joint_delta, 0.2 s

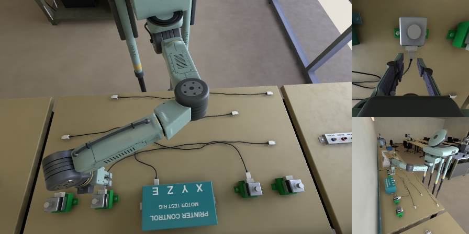R joints -1 103 91 83 -102 -90 -68, 669 -385 64, 2 -2 -100, -24 -97 2, 33. Torso joints 618. Base. Camera 791 -156 711, -39 15 -91, 32 95 1

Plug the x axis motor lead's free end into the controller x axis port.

R424522475608512531411511 B500500500
